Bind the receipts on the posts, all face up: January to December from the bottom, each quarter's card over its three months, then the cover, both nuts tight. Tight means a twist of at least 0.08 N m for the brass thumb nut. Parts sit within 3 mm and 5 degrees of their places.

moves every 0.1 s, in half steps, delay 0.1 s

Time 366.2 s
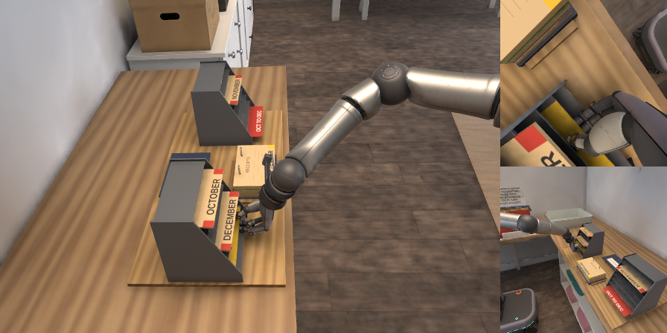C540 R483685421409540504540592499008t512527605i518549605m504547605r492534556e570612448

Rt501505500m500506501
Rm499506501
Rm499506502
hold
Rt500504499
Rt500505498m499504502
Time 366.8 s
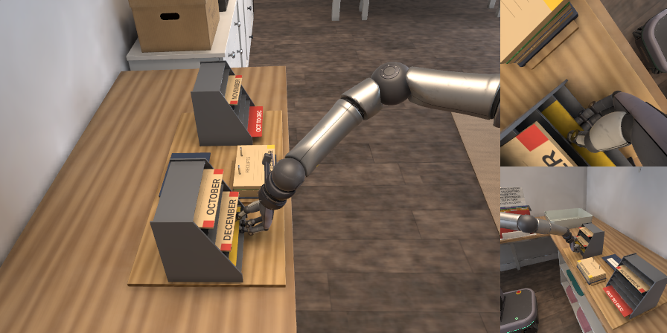C540 R483685421408540504540592499005t513532605i518549605m503549606r492534556e570611448

Rt500505498m500503502
Rt500505498m500502502
Rt500505498m500501501
Rm500499500
Rt499505499m501499499
Rm501499498
Rt499506499m501501499
Rm500501499
Rt499507498m499502499
R504502498m498502500
R510502497m498502502
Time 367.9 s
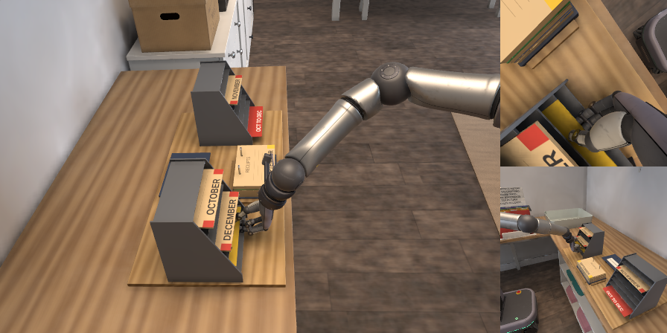C540 R483685421408540504540592499003t512532605i518549605m504548604r492534556e570612448

R514504495m499500502
R518504496t500506498m500499501
R520502497t500504498m501499501
R518502498t500504498m501500500
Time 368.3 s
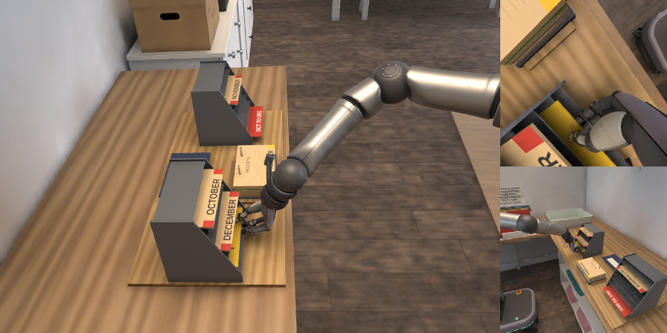C540 R484685420408540504540592499004t511532605i518549605m502548606r492534556e571611449

R514502498
Rt500505498m500500499
Rt501506498
Rt501507498
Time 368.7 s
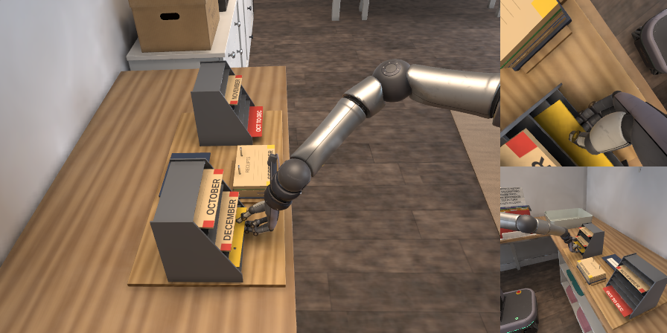C540 R486685420408540504540592499004t511531604i518549605m503548605r492534556e572611450

Rt502508498
Rt502509498
Rt502509499
R503502500t502508499
